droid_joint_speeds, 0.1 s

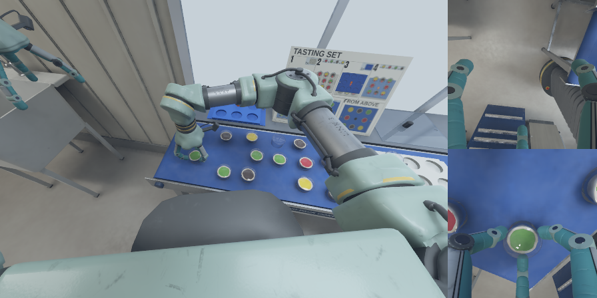R joints 88 2 -94 96 -126 104 74, 419 81 32, 0 0 -100, -98 21 0, 48, tips 0 -32 146, 28 16 145, -27 16 145. L joints 125 53 -112 68 -121 130 -100, 520 459 270, 0 0 -100, 39 -92 0, 142, tips 0 82 147, 71 -41 147, -71 -41 147. Torso joints 361. Base. Camera 99 -3 505, 58 -5 -81, -8 -100 0

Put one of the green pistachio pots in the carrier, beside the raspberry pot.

[0.09, 0.00, 0.05, 0.00, 0.07, 0.06, -0.03, 0.77, 0.000, -0.010, 0.010, 0.020, 0.010, 0.010, -0.020, 0.010, 0.010, 0.00, 0.00, 0.00, 0.00, 0.00, 0.00, 0.00, 0.00, 0.000, 0.000, 0.000, 0.000, 0.000, 0.000, 0.000, 0.000, 0.000, 0.000, 0.000, 0.000, 0.00]
